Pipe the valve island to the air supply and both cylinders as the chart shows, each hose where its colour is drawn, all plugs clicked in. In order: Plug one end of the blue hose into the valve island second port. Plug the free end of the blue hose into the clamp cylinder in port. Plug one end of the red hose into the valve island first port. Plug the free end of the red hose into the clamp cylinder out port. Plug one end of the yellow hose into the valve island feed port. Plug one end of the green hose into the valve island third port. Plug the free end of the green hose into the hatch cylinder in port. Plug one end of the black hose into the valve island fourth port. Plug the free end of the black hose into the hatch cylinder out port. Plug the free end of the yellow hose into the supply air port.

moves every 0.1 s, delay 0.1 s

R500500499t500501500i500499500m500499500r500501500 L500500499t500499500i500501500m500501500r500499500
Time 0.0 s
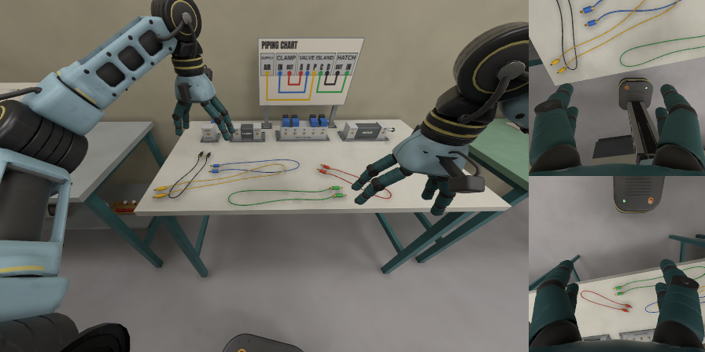C544 R561568303500600500402500519112t519434631i519566631m481566631r481434631e612547258 L459560354500600500598500481112t519566631i519434631m481434631r481566631e412538302 E511543

R500506499t500512500i500488500m500488500r500512500 L499505497t500488500i500512500m500512500r500488500
R500516499e504500494 L499515496e493502497
R500531499t500511500i500489500m500489500r500511500e507499489 L499528493t500489500i500511500m500511500r500489500e486502493
R499545498t500511499i500490499m500490499r500510499e509498485 L498541491t500489500i500511500m500511500r500489500e481505491
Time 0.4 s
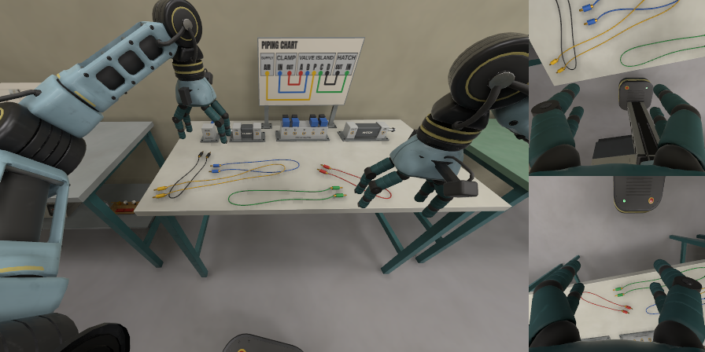C544 R561572303500600500402500519094t519445631i519556632m481556632r481444632e613547257 L458563353500600500598500481095t519555631i519444631m481444631r481556631e411539302 E511543

R500555498t500511500i500489500m500489500r500511500e509504486 L498552488t500489500i500511500m500511500r500489500
R500558498t500511500i500489500m500489500r500511500e508510489 L497558487t500489500i500511500m500511500r500489500
R500553499t500512500i500489500m500489500r500511500 L497559487t500489500i500511500m500511500r500489500
R500543499t500512500i500489500m500489500r500511500 L497557488t500489500i500511500m500511500r500489500
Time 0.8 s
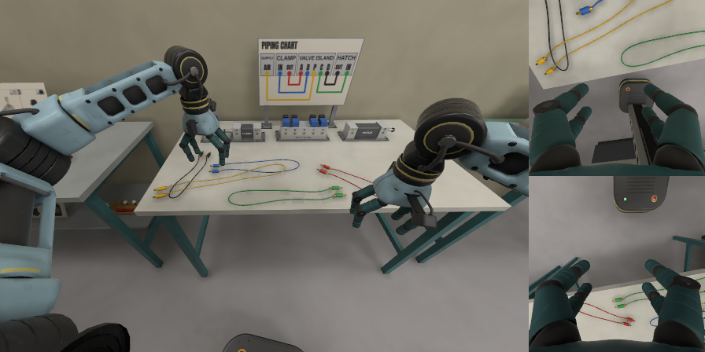C544 R561590303500600499402500520070t519458631i519544631m481544631r481456631e616548253 L458581350500600500598500481070t519542631i519456631m481456631r481544631e404542299 E511543

R500530498t500512500i500489500m500489500r500511500 L498549489t500489500i500511500m500511500r500489500
R500517498t500512500i500488500m500488500r500512500 L498539490t500488500i500512500m500512500r500488500
Rt500512500i500488500m500488500r500512500 L499526493t500488500i500512500m500512500r500488500
R500502499t500506500i500488500m500488500r500512500 L499515496t500494500i500512500m500512500r500488500
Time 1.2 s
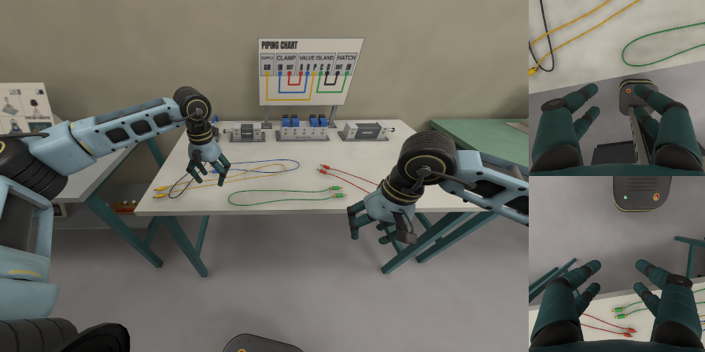C544 R561600303500600500402500519041t519473631i519531632m481531632r481469632e617552252 L457598347500600500598500481043t519528632i519469632m481469632r481531632e399549297 E511543

Rt500505500i500494500m500494500r500506500 L500507498t500494499i500506499m500506499r500494499
Ri500494500m500494500r500506500 Li500506499m500506499r500494499
Rt500506499i500493498m500493498r500507498 Lt500494499i500507498m500507498r500493498
Rt500511496i500484494m500484494r500516494 Lt500487496i500520493m500520493r500480493
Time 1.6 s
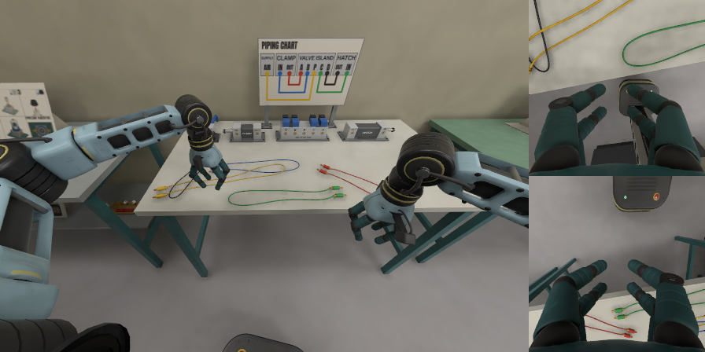C544 R561601303500600500402500519026t519480631i519522632m481522632r481478632e617553252 L457601346500600500598500481026t519521631i519478631m481478631r481522631e399551297 E511543

Rt500499500i500499500m500499500r500501500 Lt500495499i500508498m500508498r500492498
Rt500496501 Lt500504501i500496502m500496502r500504502
hold
hold
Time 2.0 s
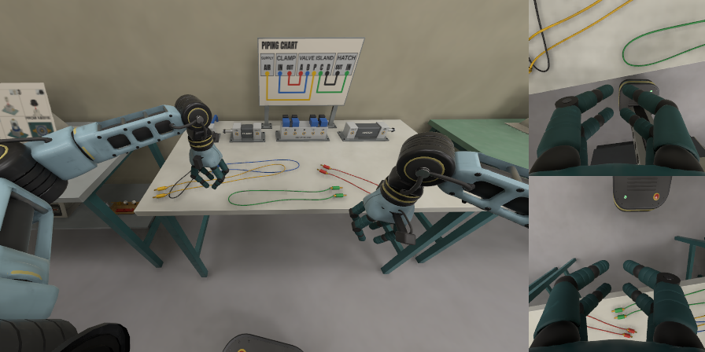C544 R561601303500600500402500519020t519482631i519517631m481517631r481483631e617553252 L457601346500600500598500481015t519517630i519485630m481485630r481515629e399551297 E511543

R500499498 L500499498i500497501m500497501r500503501
hold
hold
hold
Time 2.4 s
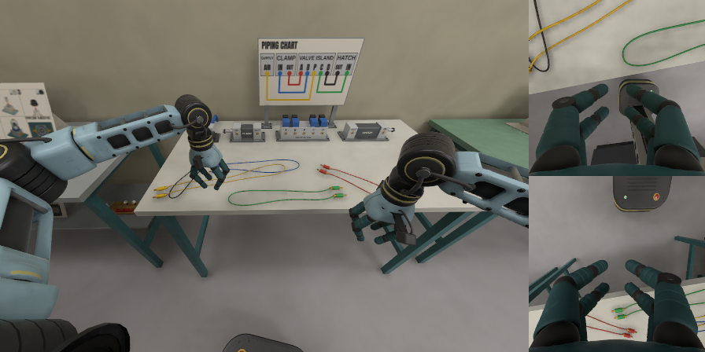C544 R561600303500600500402500519022t519481631i519519631m481519631r481481631e617553252 L457601346500600500598500481023t519520631i519481631m481481631r481519631e398551297 E511543

hold
R500497499 L500497499
R500491499e499492501 L500491499e500491500
R499483499e499483501 L500482498e501482501
R499474498e499475501 L500474498e500475500
R500469498e499473501 L500469498e501472501
